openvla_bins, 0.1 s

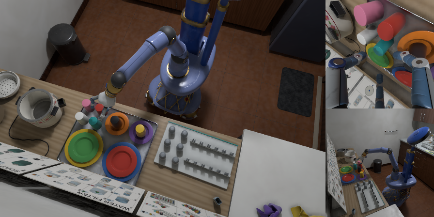R -336 15 1194, -53 59 62, 80 59 12, 71, tips 0 -43 146, 38 22 147, -38 22 147. Base. Camera 1282, 1 -34 -94

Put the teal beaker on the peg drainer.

128 129 131 128 128 128 127 128 128 128 128 128 128 128 128 128 128 128 128
